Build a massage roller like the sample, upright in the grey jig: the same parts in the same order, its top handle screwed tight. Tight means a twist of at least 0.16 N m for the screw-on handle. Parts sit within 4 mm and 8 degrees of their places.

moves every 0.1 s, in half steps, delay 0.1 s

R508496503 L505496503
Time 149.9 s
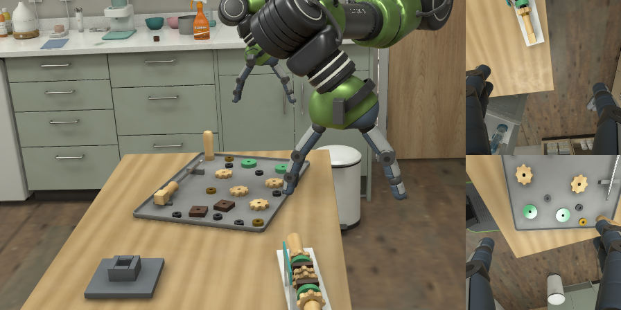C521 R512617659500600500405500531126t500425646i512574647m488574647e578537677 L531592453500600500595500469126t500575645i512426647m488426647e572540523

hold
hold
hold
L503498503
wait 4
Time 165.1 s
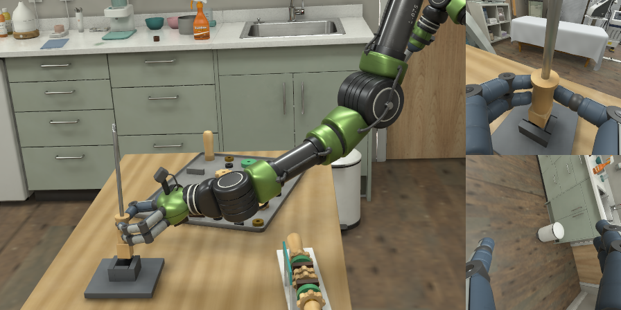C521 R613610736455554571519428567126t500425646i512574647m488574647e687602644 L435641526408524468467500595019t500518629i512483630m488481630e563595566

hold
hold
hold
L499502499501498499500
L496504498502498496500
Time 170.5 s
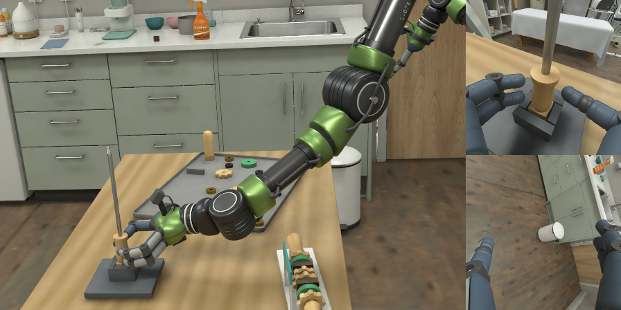C521 R613610736455554571519428567126t500425646i512574647m488574647e687602644 L434653526410528467466500594041t500530629i512471630m488471631e555591562

L531488510
L550474517
L565456525
L571446538499500501500t500495500i500505500m500505500
L575446557497502503500
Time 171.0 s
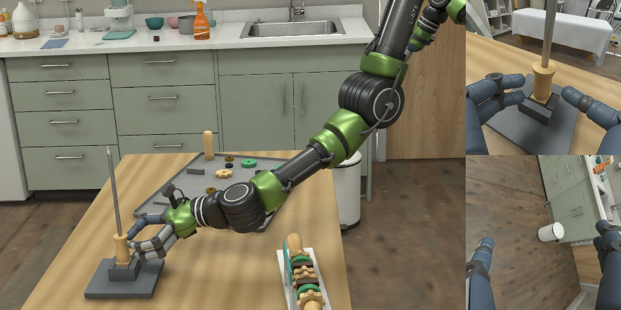C521 R613610736455554571519428567126t500425646i512574647m488574647e687602644 L442648529410528467466500594041t500530629i512472630m488471631e570599570

L562458560490506501500t500495500i500505500m500505500
L540474548477516499500t500498500i500501500m500501500
L521488530468522497500t500495498i500503499m500504499
L512496519462526496500t500498499i500501500m500502499
L512500519462528496500t500495498i500504499m500504498
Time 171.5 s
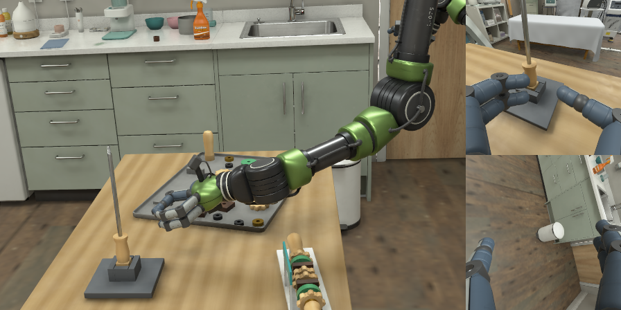C521 R613610736455554571519428567126t500425646i512574647m488574647e687602644 L452641539408525471473511596029t500523629i512477630m488477631e582602577

L511500525462528496500t500501501i500500501m500500501
L512500532462528496500i500500501m500499501
L515500538462526496500m500499501
L515500541463526495500
L513502542463528495500
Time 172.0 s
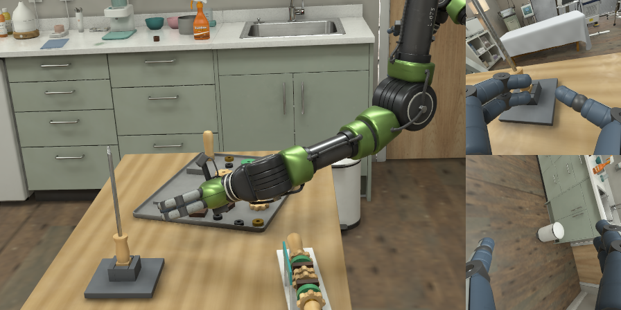C521 R613610736455554571519428567126t500425646i512574647m488574647e687602644 L454642545404521484494540592027t500522629i512478631m488478631e583602578

L513504542463530495500
L515502541465530497500
L515502541465530497500
L513500542465530497500
L513502542466530495500
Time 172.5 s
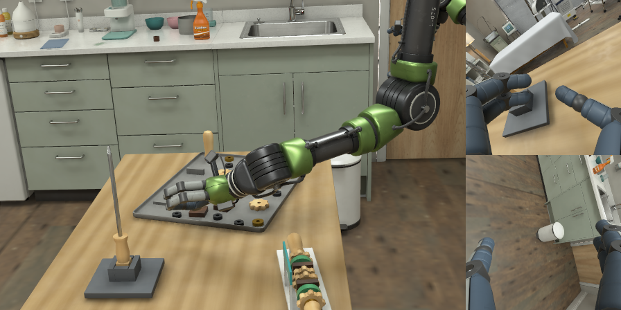C521 R613610736455554571519428567126t500425646i512574647m488574647e687602644 L457643556403522501516565574027t500523629i512478631m488478631e585602579

L513502542466530495500
L513502542466530495500
L513500542466532495500
L513500539466532495500
L513500539466532495500
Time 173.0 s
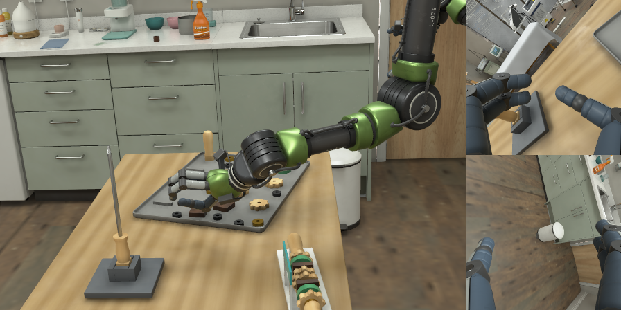C521 R613610736455554571519428567126t500425646i512574647m488574647e687602644 L459643566406528517533581549027t500523629i512478631m488478631e586602580

L512500540466532495500
L513502542466532495500
L513500542468534494500
L513500542468534494500
L512500540468534494500
